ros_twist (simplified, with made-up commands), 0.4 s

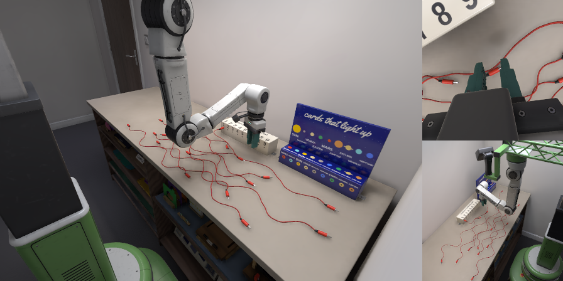R 660 -86 81, 1 1 -100, -28 -96 -1, 25. Base. Camera -31 -606 576, 57 66 -50, 76 -65 0

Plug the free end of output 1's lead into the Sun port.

twist: {linear: {x: -0.019, y: -0.239, z: 0.000}, angular: {x: 0.00, y: 0.00, z: -0.36}}
gripper: {position: 0.025}
cmd_vel: {linear: {x: 0.000, y: 0.000}, angular: {z: 0.000}}
